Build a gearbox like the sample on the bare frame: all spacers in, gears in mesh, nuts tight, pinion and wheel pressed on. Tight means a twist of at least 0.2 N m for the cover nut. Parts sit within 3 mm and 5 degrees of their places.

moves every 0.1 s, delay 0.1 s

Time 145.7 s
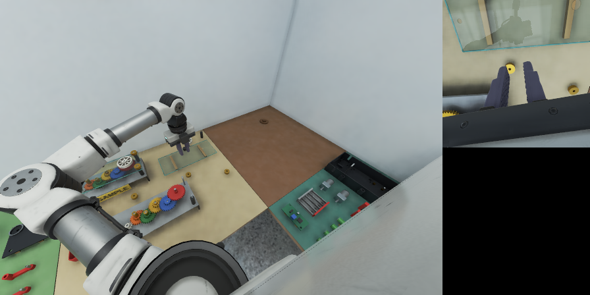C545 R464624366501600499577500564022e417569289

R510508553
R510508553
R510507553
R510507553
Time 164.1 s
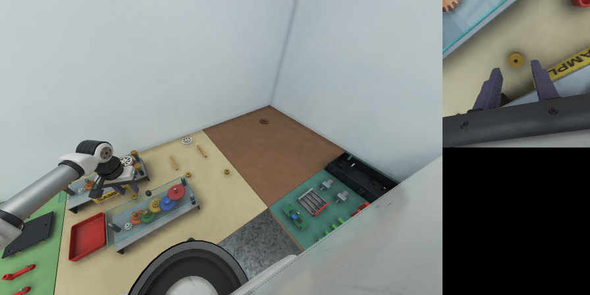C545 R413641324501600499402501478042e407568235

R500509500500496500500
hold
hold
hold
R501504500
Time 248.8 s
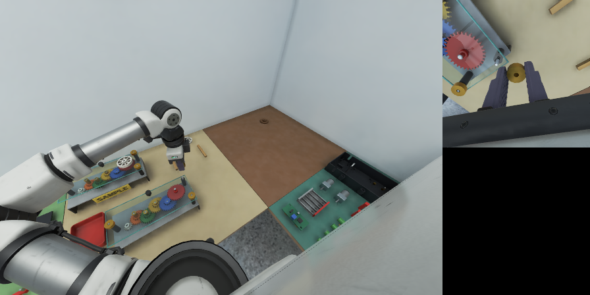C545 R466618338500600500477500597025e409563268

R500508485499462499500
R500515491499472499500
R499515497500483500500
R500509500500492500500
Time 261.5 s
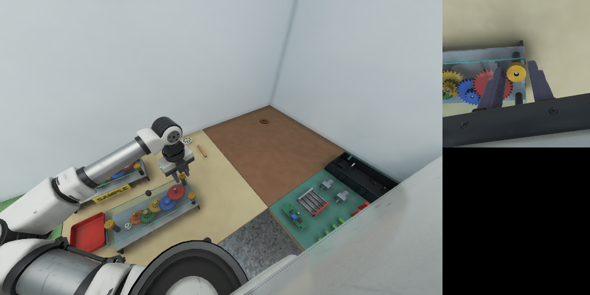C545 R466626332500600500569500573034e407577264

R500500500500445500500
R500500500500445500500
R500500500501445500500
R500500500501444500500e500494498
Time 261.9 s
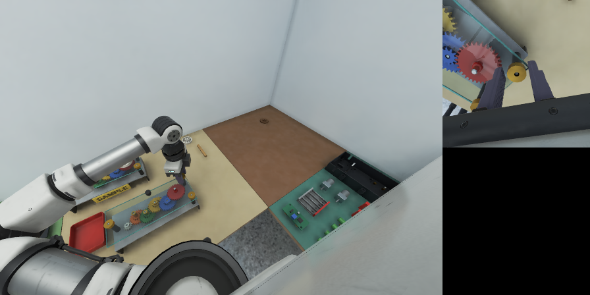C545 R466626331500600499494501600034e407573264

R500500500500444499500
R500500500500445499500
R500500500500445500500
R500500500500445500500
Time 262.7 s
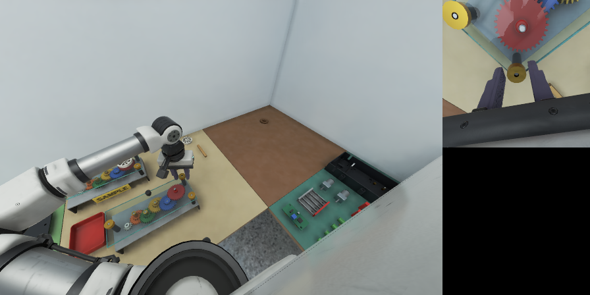C545 R466626331500600499401500486034e408564262

R500500500500445500500
R500500500500445500500
R500500501500445500500
R500500500500445500500
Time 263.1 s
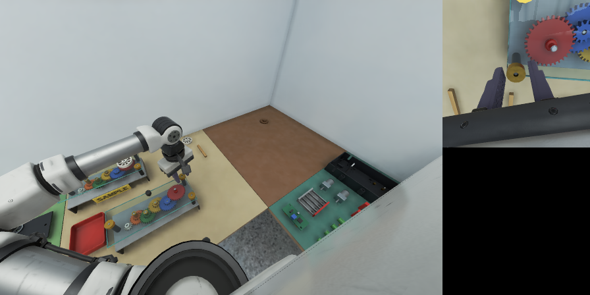C545 R466626332500600500443500418034e409559262

R500500500500445500500e503488499
R500500500500445500500
R500500500500449500500
R500499500500468500500
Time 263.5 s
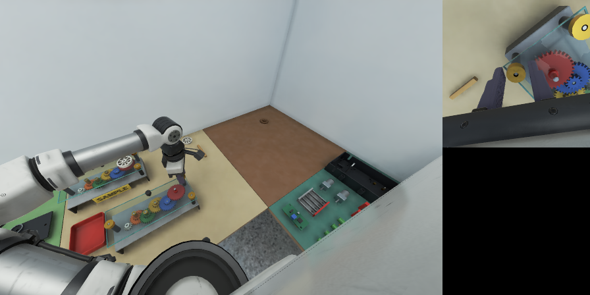C545 R466627331500600499521499402034e411553262

R500500500501488500500
R500500500
R500500500500500500466
hold
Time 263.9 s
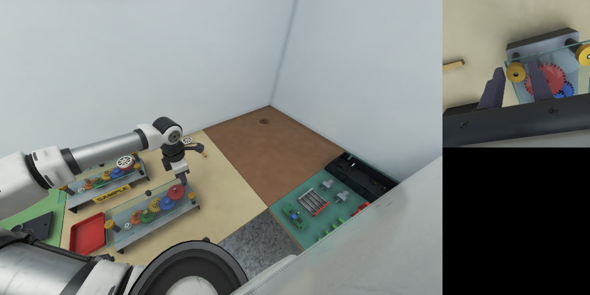C545 R466626331500600500549500413034e412551261

hold
hold
hold
hold
hold
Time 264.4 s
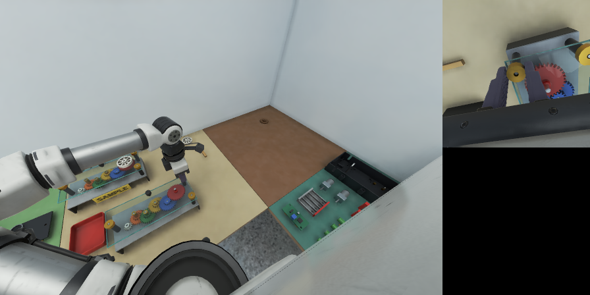C545 R466626331500600500549500413025e412551261

hold
R500500500500523500500
R500500500500546500500
R500500500500555500500e495518501
R500500500500555500500
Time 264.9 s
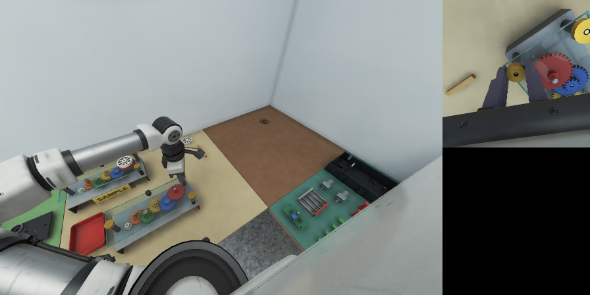C545 R466626332500600500507500400025e411553261

R500500499499555500500
R500500499499555500500
R500500499500555500500
R500500499500555500500e497516501
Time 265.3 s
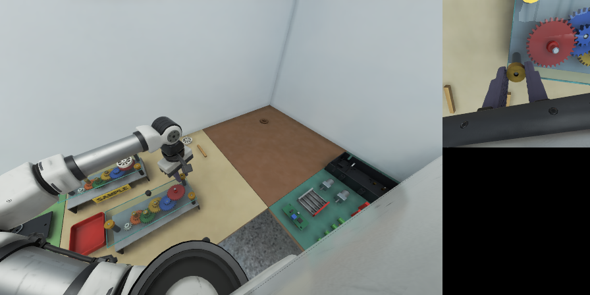C545 R466626332500600500440500420025e409560262

R500500499499555501500
R500500499500555501500
R500500499500555500500
R500500499499555500500
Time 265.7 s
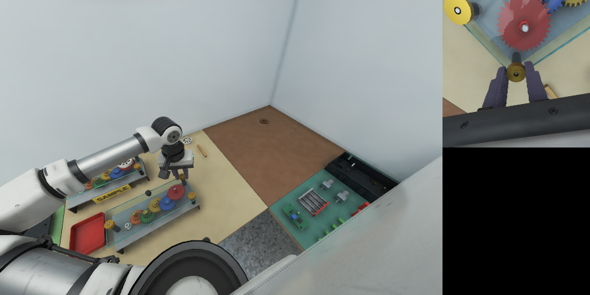C545 R466626332500600500400500500025e408565262

R500500499499555501500
R500500499499556501500e498513502
R500500499500556500500
R500500499500555500500
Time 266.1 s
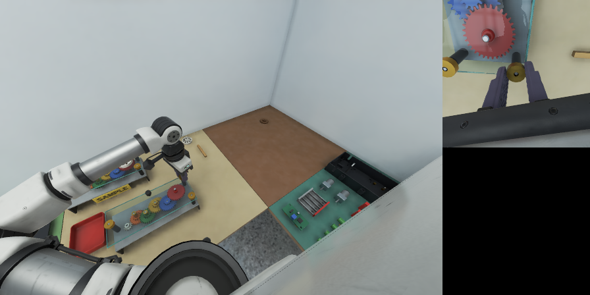C545 R466626332500600500432501574025e407570263

R500500499500555500500
R500500499500555501500
R500500499500555501500
R500500499500555500500
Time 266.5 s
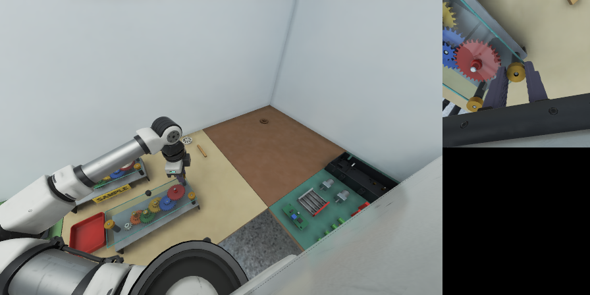C545 R466626332500600500508500600025e407574263

R500500499499555500500e499510501
R500500499500555500500
R500500499500555500500
R500500499500556500500
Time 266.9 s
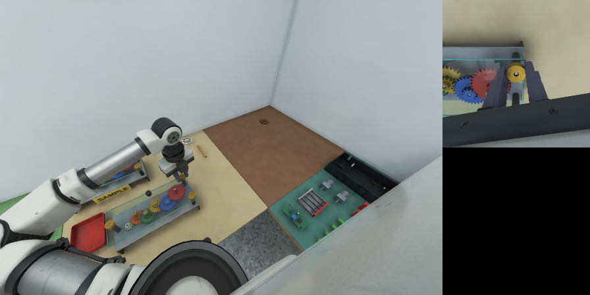C545 R466627332501600500578500563025e407579264

R500500499500556501500e500508502
R500500499500555501500
R500500499499555500500
R500500499499551501514
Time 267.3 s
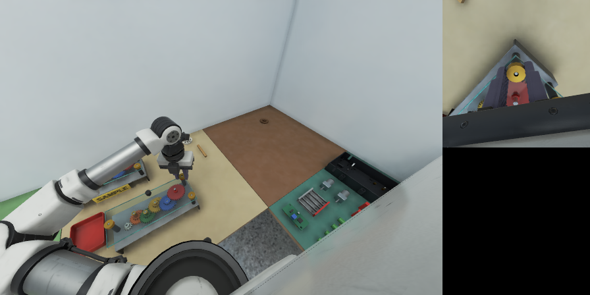C545 R466626332501600500600499495025e407581264

R500500499500532501509
R500500499500512500500
hold
hold
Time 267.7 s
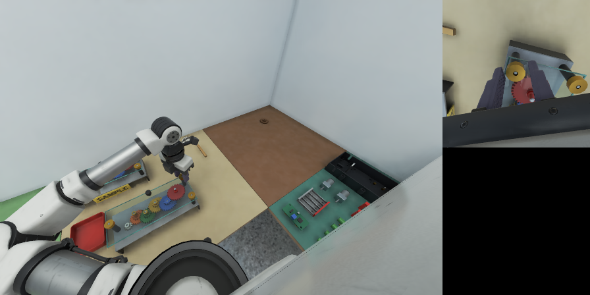C545 R466626331500600500586499448034e407582264

hold
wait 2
R500500500500477500500
R500500500500455500500
R500500500500446500500
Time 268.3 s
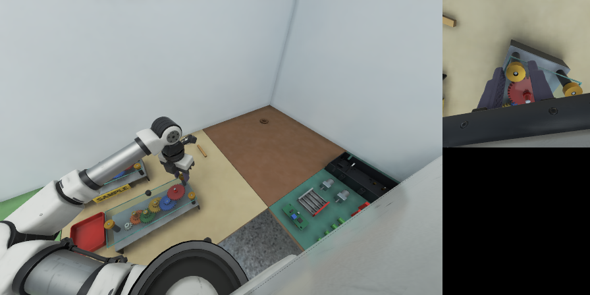C545 R466626331500600500592500460034e407581264

R500499500500445500500e500496500
R500499500500445500500
R500500500500445500500
R500500500500444500500
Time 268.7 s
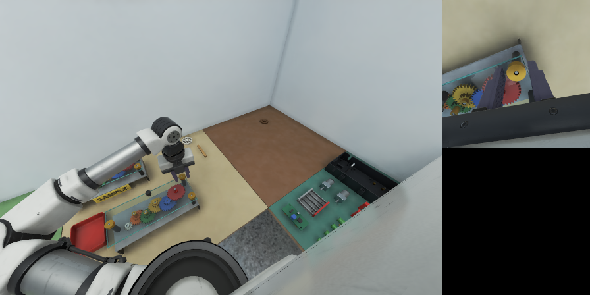C545 R466627331500600499588500548034e407579264

R500500500500444500500
R500500500500445500500
R500500500500445500500
R500500500501445500500
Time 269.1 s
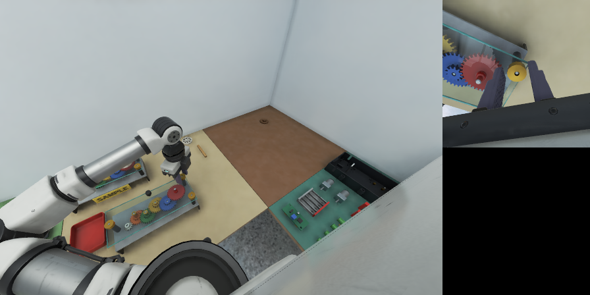C545 R466627331500600499524501597034e407576264

R500500501501445500500e500494498
R500500500500445499500
R500500500500445499500
R500499500500445500500
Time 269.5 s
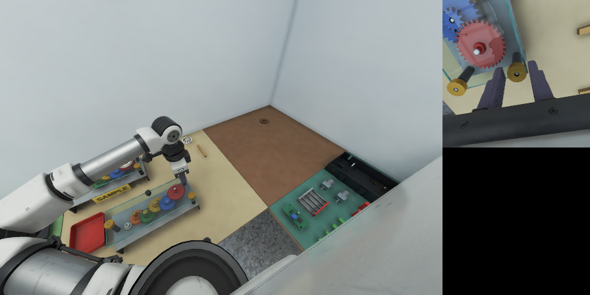C545 R466626331501600499445501584034e407572263

R500500500500445500500e500492498
R500500500500445500500
R500500500500445500500
R500500500500445500500
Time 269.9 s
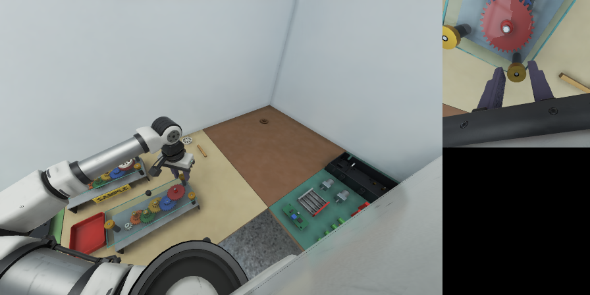C545 R466627331501600499404501527034e408568263

R500500500500445500500
R500500500500445500500e502489499
R500500500501445500500
R500500500500445500500
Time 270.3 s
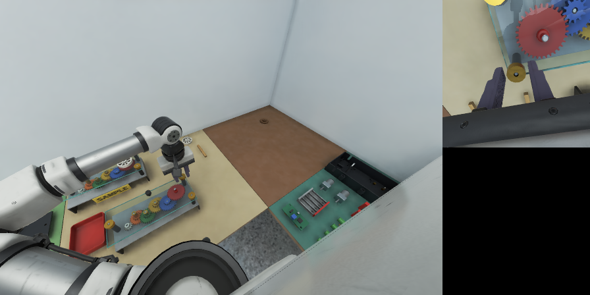C545 R466626331501600499421500439034e408563262

R500499500500445500500
R500500500500445500500e503488500
R500500500500445500500
R500500500500445500500
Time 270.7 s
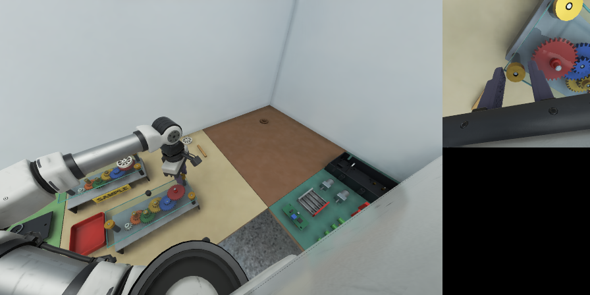C545 R466627331500600500480500402034e409557261

R500500501500449500500
R501500500500468500500
R500500500500488500500
hold
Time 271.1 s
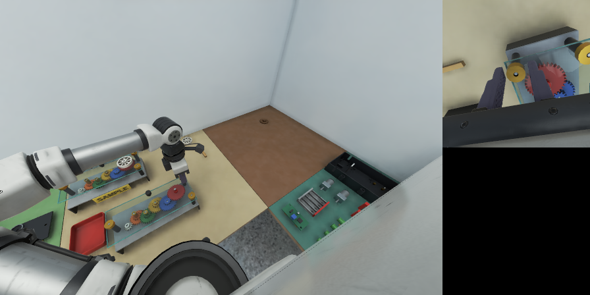C545 R466627331500600499548499412034e411551262

R500499500500500500466
hold
R500500500
hold
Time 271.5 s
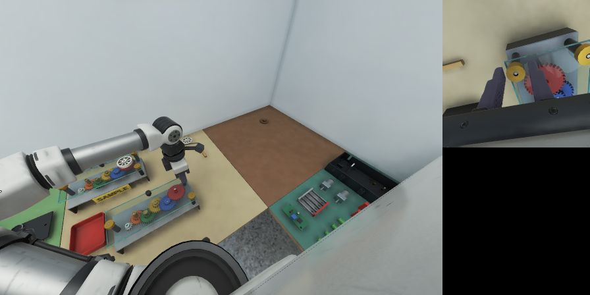C545 R466626331500600499548499413031e411551262

hold
hold
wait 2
R500500500500523500500e497510500
R500500500500546500500
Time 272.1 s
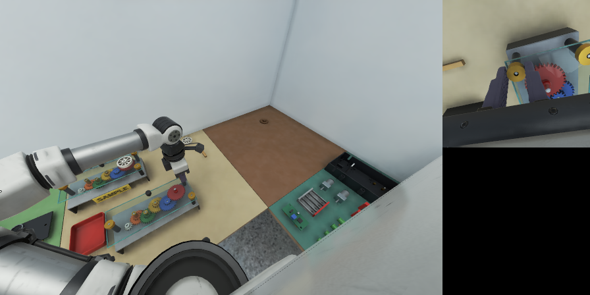C545 R466626332500600499545500411025e411551262

R500500500500554500500
R500500499500555500500
R500500499500555500500
R500500499500555500500e497517502
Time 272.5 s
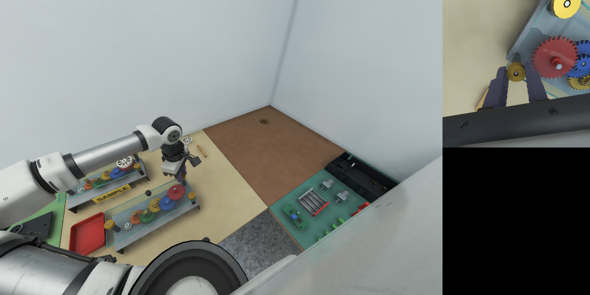C545 R466626331500600500467500406025e409557261

R500500500500555500500
R500500500500555501500
R500500499500555501500
R500500499499555500500
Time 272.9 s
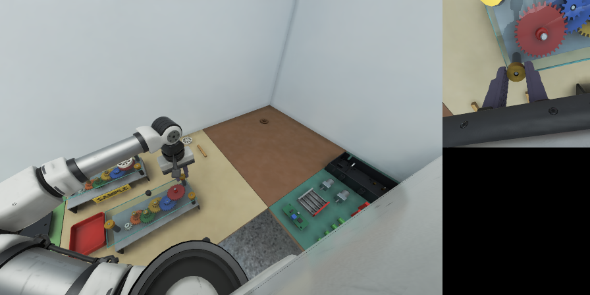C545 R466626332500600500408500460025e408563262

R500500499499555500500
R500500499500556501500e498513501
R500500499500556501500
R500500499499555500500
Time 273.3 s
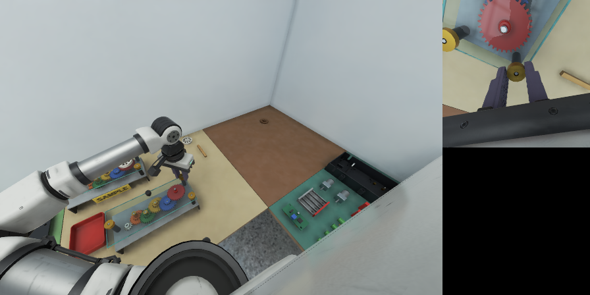C545 R466626332500600500405500531025e407568262

R500500499499555500500
R500500499500555500500
R500500499500555500500
R500500499500555501500e499511501
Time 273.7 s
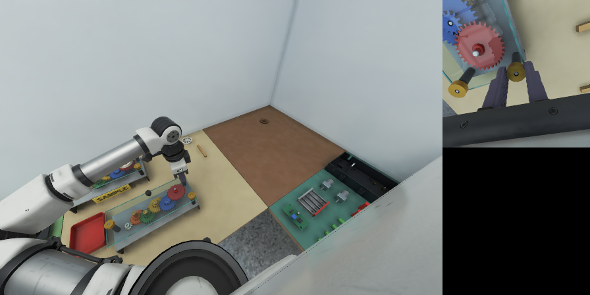C545 R466626332501600500467500594025e407572263

R500500499500555501500
R500500499500555500500
R500500499499555500500
R500500499499555500500
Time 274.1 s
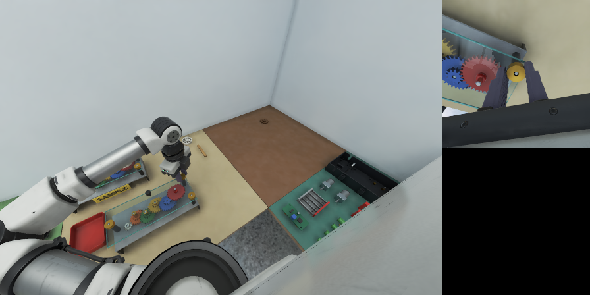C545 R466626332500600500547500588025e407576263

R500500499500555500500
R500500499500556500500
R500500499500556501500e500508502
R500500499500555501500
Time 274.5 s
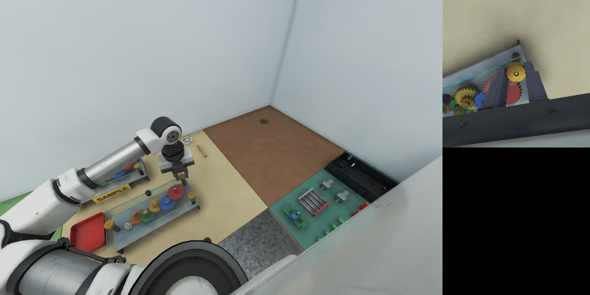C545 R466626332501600500597499525025e407579264

R500500499499555500500
R500500499499551500515
R500500499500532501509
R500500499500512501500
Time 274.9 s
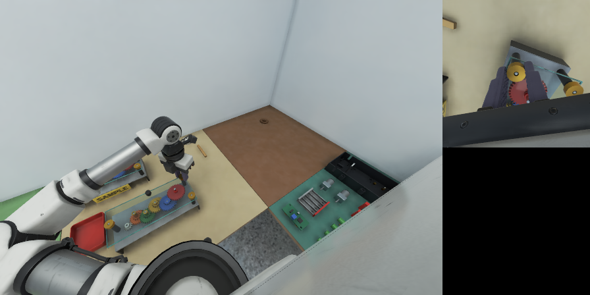C545 R466626332501600500591499458025e407582264

hold
hold
hold
hold
hold
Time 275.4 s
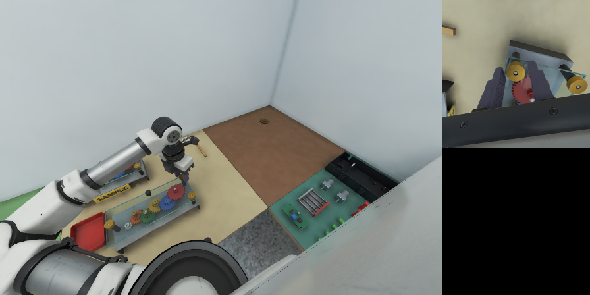C545 R466626332500600500586500448034e407582265

R500500500500477499500
R500500500500455499500
R500500500500446500500e500477497
R500500500500445500500
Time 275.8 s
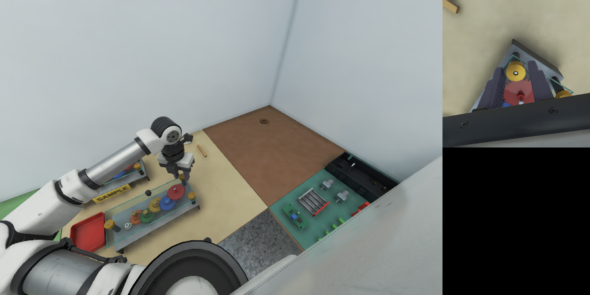C545 R466626331501600499599499488034e407581264

R500499500500444500500
R500500500500445500500
R500500500500445500500
R500500500500445500500
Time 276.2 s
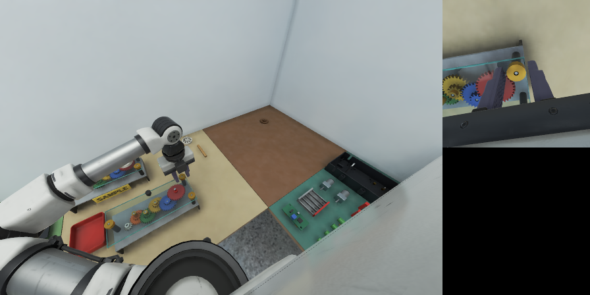C545 R466626331500600499576500565034e407573263

R500500500500445500500
R500500500500445500500
R500500500501445500500
R500499500501445500500
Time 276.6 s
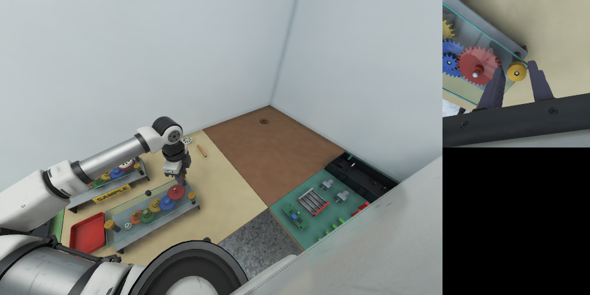C545 R466626331500600499504501600034e408568263

R500499500500445500500
R500500500500445499500
R500500500501445500500
R500500500501445500500e501493498
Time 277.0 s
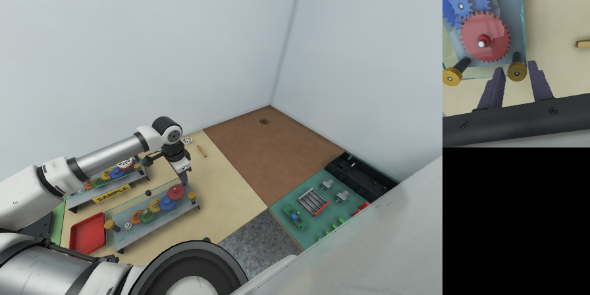C545 R466626331500600499429501571034e408563262

R500500500500445500500e500498500
R500500501500445499500
R500500501500445500500
R500500500500444500500
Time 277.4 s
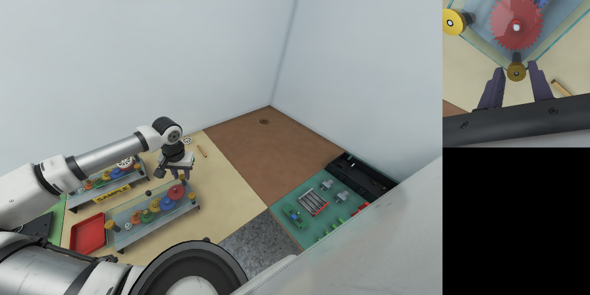C545 R466627332500600499400500497034e409561262

R500500500500445500500
R500500500501445500500
R500500500501445500500
R500500499500445500500e503491499
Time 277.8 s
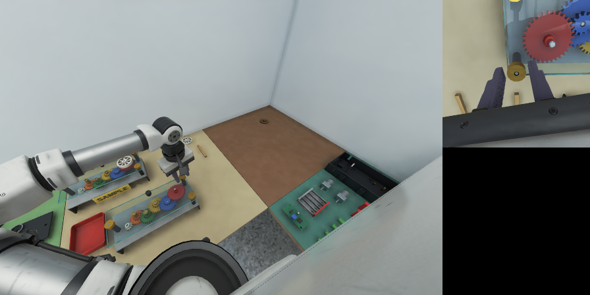C545 R466627332500600500435500424034e411554262

R500499500500445500500e501497500
R500499501500445500500e497507500
R500500500500445500500e498506501
R500501500500449500500
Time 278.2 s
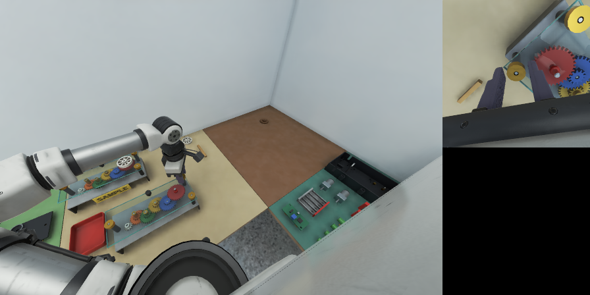C545 R466626332500600500501500400034e411552262

R500500500500468500500
R500500500500488500500
R500500500
R500500500500500500467
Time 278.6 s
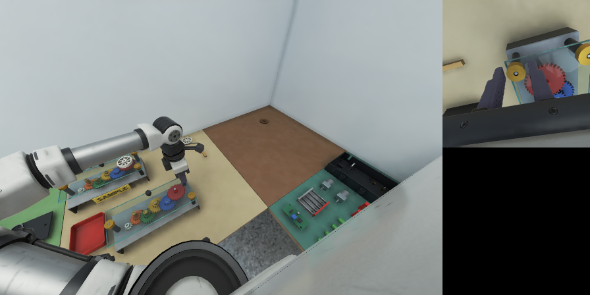C545 R466627331500600499548499413034e412551262

hold
hold
hold
hold
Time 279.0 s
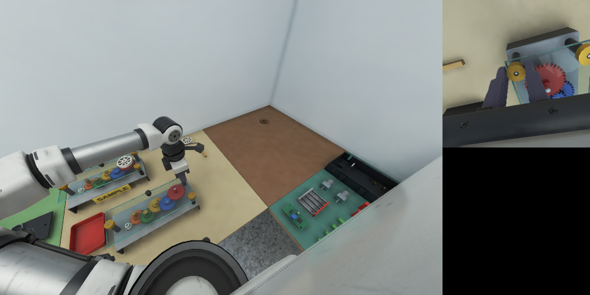C545 R466626332500600499548499412025e412551262

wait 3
R500500500500522500500
R500500500500544500500
R500500500500552500500
R500500500500552500500e495517500
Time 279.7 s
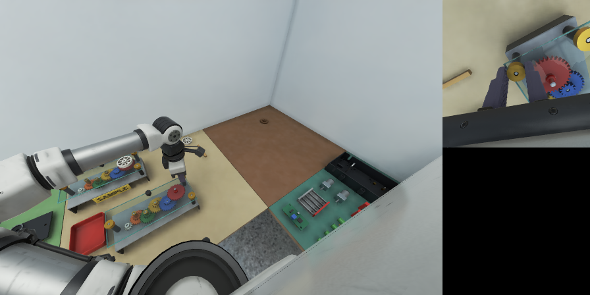C545 R466626332500600500518500402024e411553262

R500500500500552500500
R500500499499552500500
R500500499499552500500
R500500499499552500500
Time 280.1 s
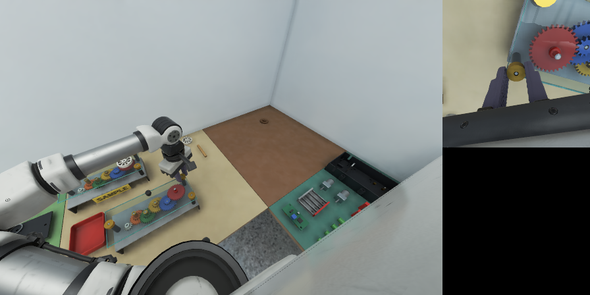C545 R466626332500600500444500417024e409559262

R500500499500553500500e498515502
R500500499500553500500
R500500499500552501500
R500500499500552501500
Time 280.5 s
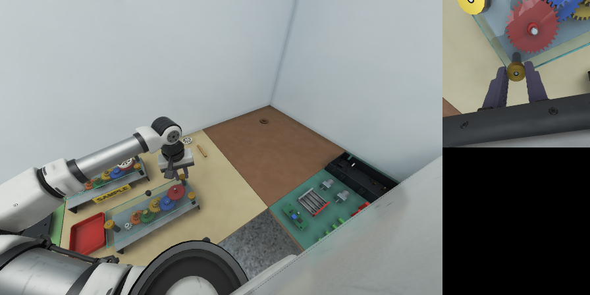C545 R466626331501600500402501481024e408565262

R500500499499553500500
R500500499499553501500
R500500499499552501500e499511503
R500500499500552500500
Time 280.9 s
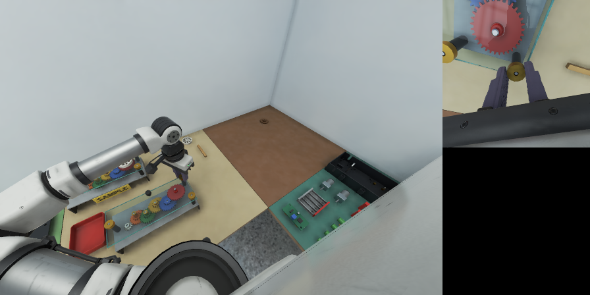C545 R466626332500600500417500555024e407569262

R500500499500553500500
R500500499500553500500
R500500499499552501500
R500500499500552501500
